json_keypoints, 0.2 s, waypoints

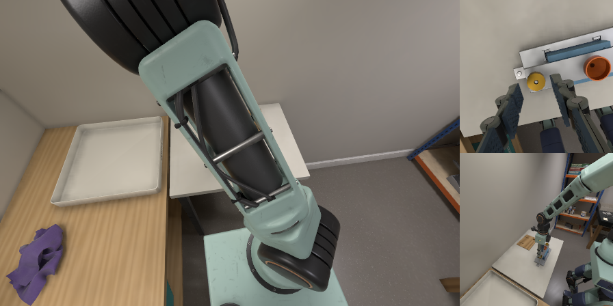R 426 81 124, 1 1 -100, -2 -100 -1, 40. Base. Camera -10 122 713, 55 -10 -83, -19 -98 0
{"arm": {"points": [424.1, 79.9, 243.9, 426.6, 110.8, 124.1, 425.1, 50.5, 123.7]}, "base": [0.0, 0.0, 0.000]}

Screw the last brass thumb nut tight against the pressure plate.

{"arm": {"points": [416.7, 78.6, 274.4, 418.4, 109.8, 154.7, 432.7, 51.2, 154.8]}}
